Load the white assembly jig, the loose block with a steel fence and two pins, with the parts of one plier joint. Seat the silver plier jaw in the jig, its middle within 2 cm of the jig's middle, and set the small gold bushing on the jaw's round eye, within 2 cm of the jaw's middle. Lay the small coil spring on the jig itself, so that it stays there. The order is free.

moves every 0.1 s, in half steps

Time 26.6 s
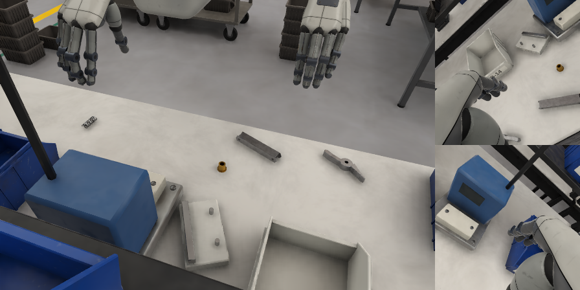C544 R452566376500600499468499405096t515488623i521606624m504606625r487607622l472604602e396513426 L543572385501600500532500595096t515512623i521394624m504394625r487393622l472396602e571560459

hold
Lm500502500
Li498500500m500519499r500511501l500502501
Li496500500m500544485r500542494l502524507
Li495500500m502555462r502564467l506554496
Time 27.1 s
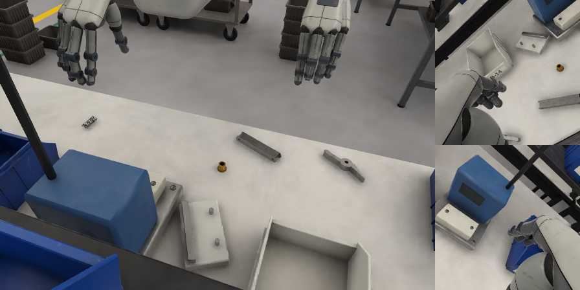C544 R452566376500600499468499405096t515488623i521606624m504606625r487607622l472604602e396513426 L543572385501600500532500595086t515512623i518395624m504427618r487422620l473410608e571560459

Lm502541456r503551448l507561468
Li498500500m502518469r502524456l505539455
Lr501504479l501511465
Lm500501493l500499483
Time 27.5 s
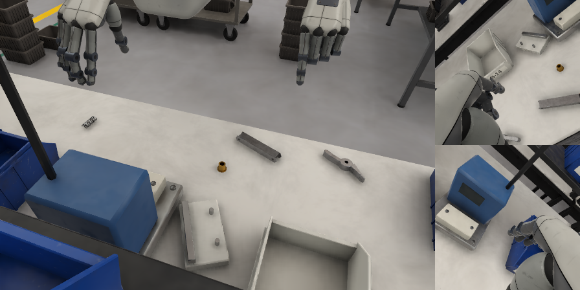C544 R452566376500600499468499405096t515488623i521606624m504606625r487607622l472604602e396513426 L543572385501600500532500595072t515512623i516395624m506456579r490461571l478461564e571560459

Lt500499500i500501500r500499495
L503502498t500488501i500511501l501500497
L508508494500498500500t500486501i500512501
L513512490500496500500t500485501i500515501
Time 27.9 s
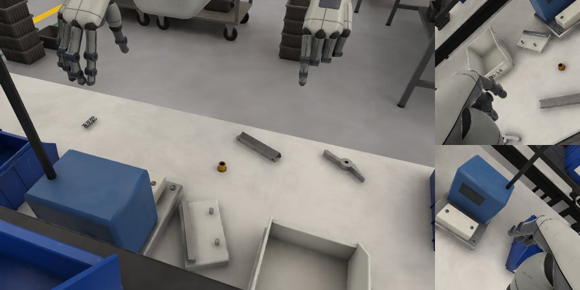C544 R452566376500600499468499405096t515488623i521606624m504606625r487607622l472604602e396513426 L544573384501600500531500595054t515500624i516406625m506457575r490460566l479461560e571560459

L515516486500494500500t500487500i500514500
L518520484500494500500t500487500i500513500
L524524482500492500500t500487500i500512500
L527528477500492500500t500493500i500506500m500500499l500500499
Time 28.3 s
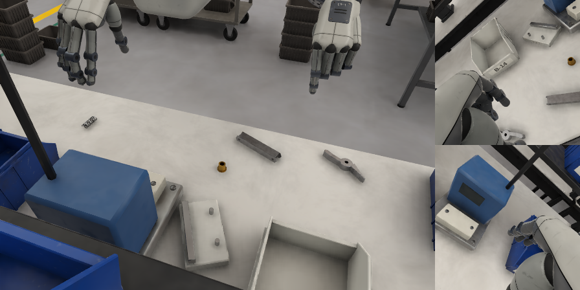C544 R452566376500600499468499405096t515488623i521606624m504606625r487607622l472604602e396513426 L549578380501600500526500596031t515485624i516422625m506457575r490460566l479461560e570561459

L531532474500490500500t501480497i501519497m500500497r500500497l500500498
L534534472500490500500t500498500i500501500m501500500r501500500l500500499
L534534472498490501500t500492499i500509499m501500500r500500499
L534534472497488500500t499507501i499492501m500500502r500500501l500500501
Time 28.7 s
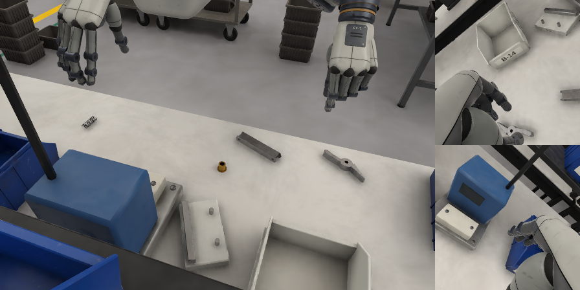C544 R452566376500600499468499405096t515488623i521606624m504606625r487607622l472604602e396513426 L556585374500600500519500598017t515476624i516431625m507457574r490460565l479461559e570561458

L534534472499488498500
L534534472500488500500r500500501
L534534472500488500500
L533534475500486500500
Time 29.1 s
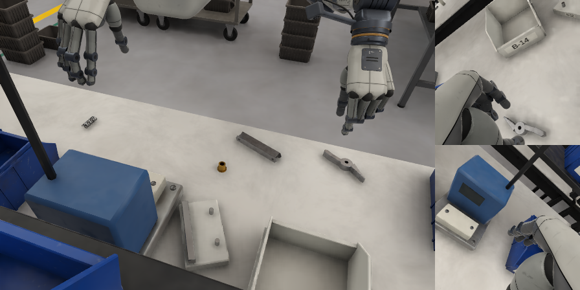C544 R452566376500600499468499405096t515488623i521606624m504606625r487607622l472604602e396513426 L563593368500600501510499600026t515481624i515425625m506457575r490460566l479461559e570562455

L532532476499484498500
L526530478499488498500
L521528481
L518524487
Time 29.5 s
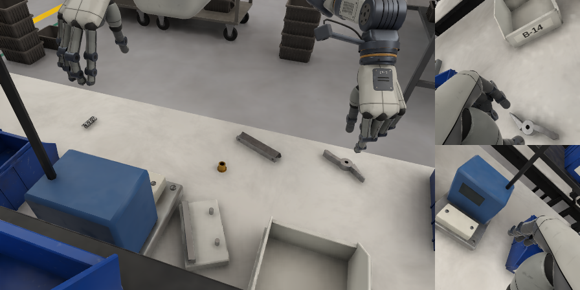C544 R452566376500600499468499405096t515488623i521606624m504606625r487607622l472604602e396513426 L569600363500600501503499600026t515481624i515424625m506457575r490460566l479461559e569562452

L514520489
L508516494
L505512496
L502508499
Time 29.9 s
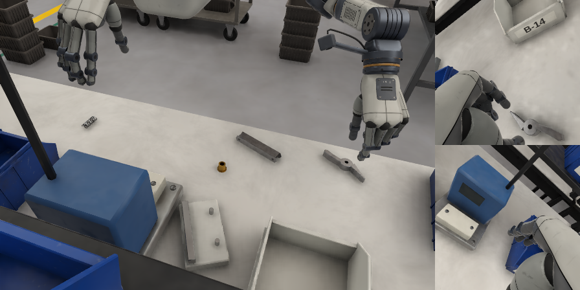C544 R452566376500600499468499405096t515488623i521606624m504606625r487607622l472604602e396513426 L571603362500600500503500600026t515481624i515424625m506457575r490460566l479461559e569562451

hold
hold
L500504500
L498520501
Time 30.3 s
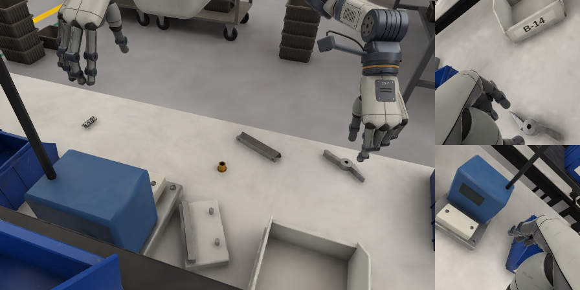C544 R452566376500600499468499405096t515488623i521606624m504606625r487607622l472604602e396513426 L570603362500600500503500600026t515481624i515424625m506457575r490460566l479461559e569563451

L497538502498498501500t501497500i500503500
L497548502t501491499i501508499m500500499r500500499
L496548501t500498500i500503500r499500500
L497540500t501489498i501509498m500500499r500500499l500500499
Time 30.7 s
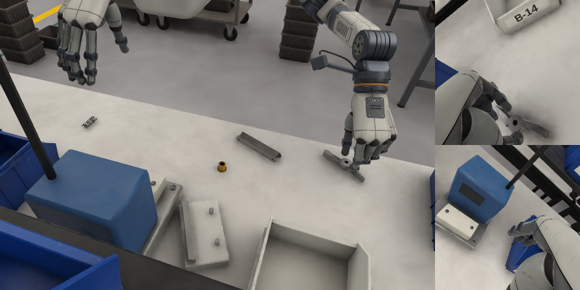C544 R452566376500600499468499405096t515488623i521606624m504606625r487607622l472604602e396513426 L569614362500600500502500600018t515476624i516429625m506457574r490460566l478461559e567566452

L500528500t499503501i499498501m500500501r500500501l501500500
L500518500m500500501
L500514500t499506501l500500501
Lt500506501
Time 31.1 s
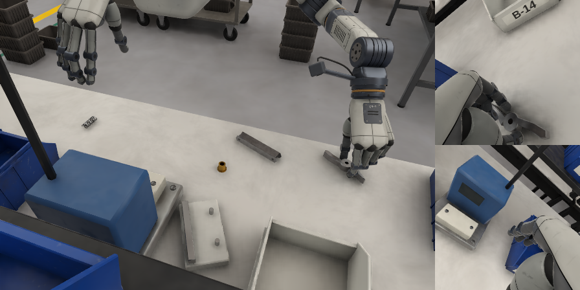C544 R452566376501600499468499405096t515488623i521606624m504606625r487607622l472604602e396513426 L569616362500600498502502600018t515475624i515429625m506457574r490460566l479461560e566567452

L501516504t500506501
hold
Lt500507501i500498500
L500514507t500499501i500505500
L500508510t500497501
L497500512
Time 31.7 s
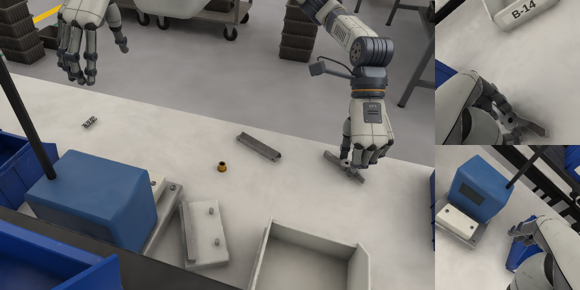C544 R452566376501600499468499405096t515488623i521606624m504606625r487607622l472604602e396513426 L569616362500600499502501600013t515472624i515432626m506457574r490460566l478461560e566567452

L497500510t499496500i500506500
Lt500496500i500501500
Lt500499499i500502499
Lt501492497i501509497m500500498r500500498l501500499
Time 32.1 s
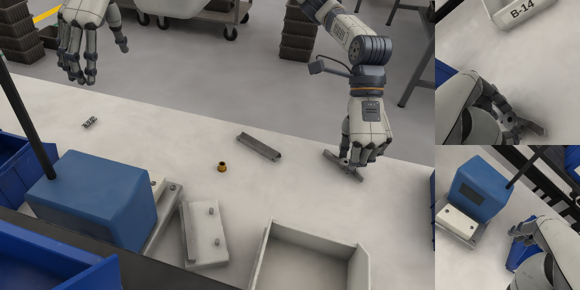C544 R452566376500600499468499405096t515488623i521606624m504606625r487607622l472604602e396513426 L569616363500600499502501600011t515471624i515433625m506457575r490460566l478461560e566567453

L500500500t501485495i502517495m500500497r500500497l501500497
Lt502480494i503520494m500500497
Lt502481494m500500497r500500497l501500497
Lm500500497r500500497l501500497
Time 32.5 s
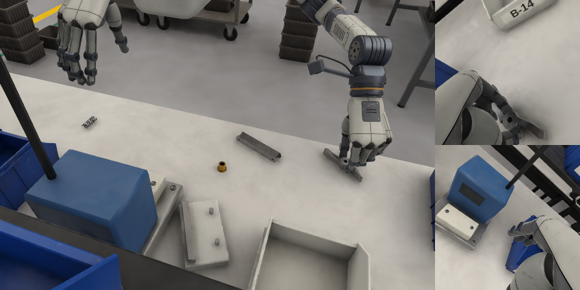C544 R452566376500600499468499405096t515488623i521606624m504606625r487607622l472604602e396513426 L569616363500600499502501600009t515470624i515435625m506457571r490460563l479461556e566567453

Lm500500497r500500497
Lm500500497r500500497l500500498
L500496500m500500497r500500497l500500498e507492500
L500478500
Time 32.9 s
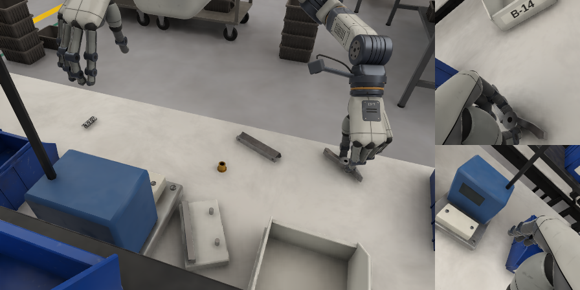C544 R452566376500600499468499405096t515488623i521606624m504606625r487607622l472604602e396513426 L569615363500600500502500600009t515470624i515435625m507456567r490460559l479461553e566567454

L494460499m500500497r500499498l500499498
L470446493500502500500
L444444485502506499500
L416460478502510499500m500499498r499499499l500499499
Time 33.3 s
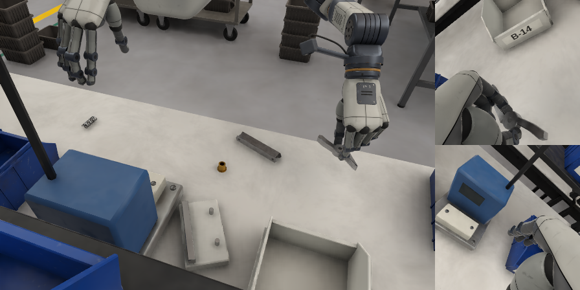C544 R452566376500600499468499405096t515488623i521606624m504606625r487607622l472604602e396513426 L560604361500600500505500600009t515470624i515435625m507456564r491459558l479460552e568564452

L397482473500514500500
L392492467500516500500
L394494463500516500500r500499499l500499499
L396496456500514500500
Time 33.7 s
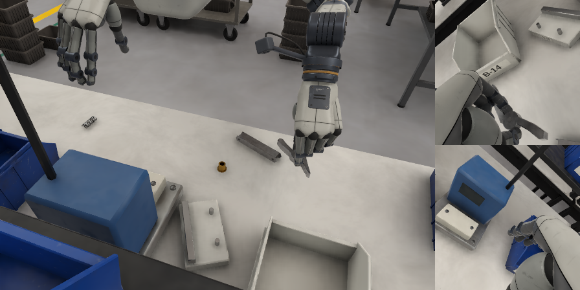C544 R452566376500600499468499405096t515488623i521606624m504606625r487607622l472604602e396513426 L536602354500600500517500599010t515470624i515435625m507455563r490458557l478458551e567562441

L399498446501514502500e458514421
L406498436501516502500r500498499e441524419
L407496427498516501500
L415496421498514501500
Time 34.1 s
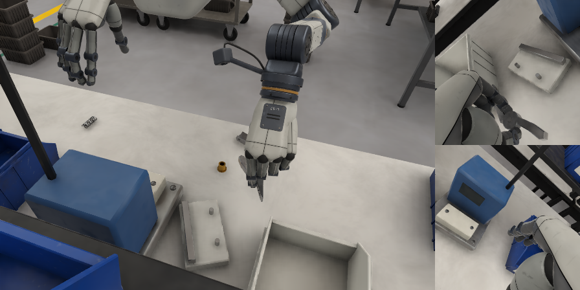C544 R452566376500600499468499405096t515488623i521606624m504606625r487607622l472604602e396513426 L515602339500600501528499596010t515470624i515435625m507455563r490457556l478458550e555566422

L421496419498514501500
L428500422498516501500
L438506431498514501500
L457512453498508501500
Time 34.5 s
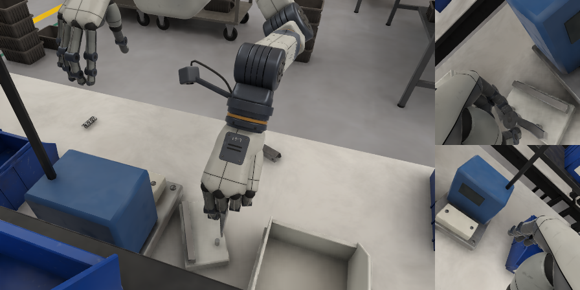C544 R452566376500600499468499405096t515488623i521606624m504606625r487607622l472604602e396513426 L500602324500600501538499593010t515470624i515435625m507455563r490457556l478458550e538565407

L475516474
L490512490
L498504497
hold
hold
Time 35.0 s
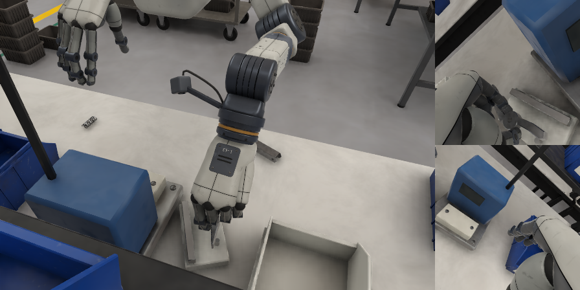C544 R452566376500600499468499405096t515488623i521606624m504606625r487607622l472604602e396513426 L498604321500600500538500592010t515470624i515435625m507455563r490457556l478458550e533564404

L492518499
L486532498499500498500
L489530498
L496522498
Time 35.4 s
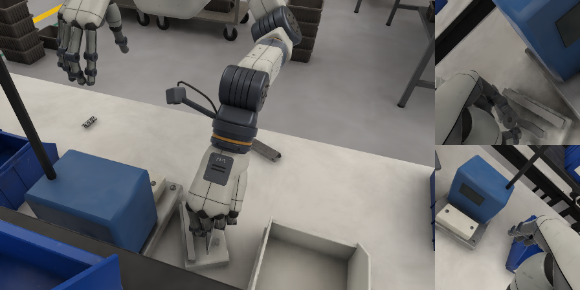C544 R452566376500600499468499405096t515488623i521606624m504606625r487607622l472604602e396513426 L496609321500600500538500592010t515470624i515435625m507455563r490457556l478458550e531565405

L499516498
L500512500
L500512500
L500512500
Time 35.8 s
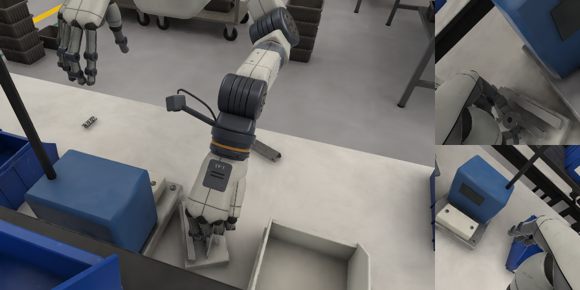C544 R452566376500600499468499405096t515488623i521606624m504606625r487607622l472604602e396513426 L496612321500600499538500592010t515470624i515436625m507455563r490457556l478458550e530566405

hold
hold
L500506500t502486496i502513496
L501502502t501495499i501504499
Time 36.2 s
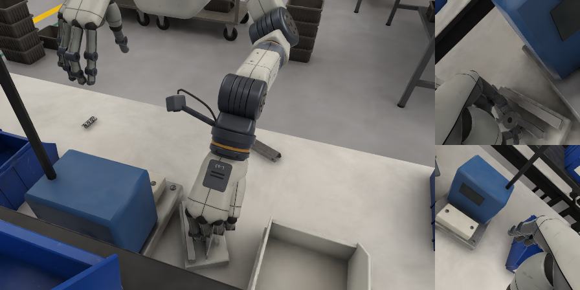C544 R452566376500600499468499405096t515488623i521606624m504606625r487607622l472604602e396513426 L496612321500600499538501592010t515470624i515436625m507455563r490457556l478458550e530566405

Lt500501500i500499500
L500502500t500503500i500497500
Lt500503500i500497500
hold
Li500498500
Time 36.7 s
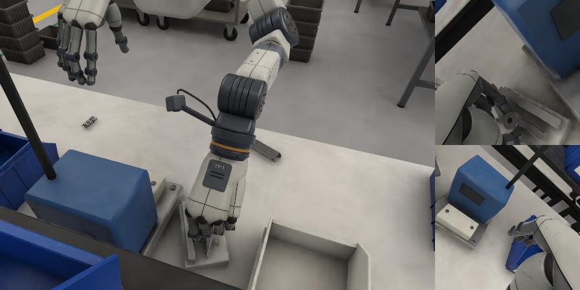C544 R452566376500600499468499405096t515488623i521606624m504606625r487607622l472604602e396513426 L496612321500600500538500592015t515474624i515433625m507455563r490457556l478458550e530566405

Li500498500
hold
Lt500501500i500498501
R497500500 L500498500
R483500498 L501480502
R463502498 L499460508498500501500t500507500i499493500m500501502r500501502l500501501
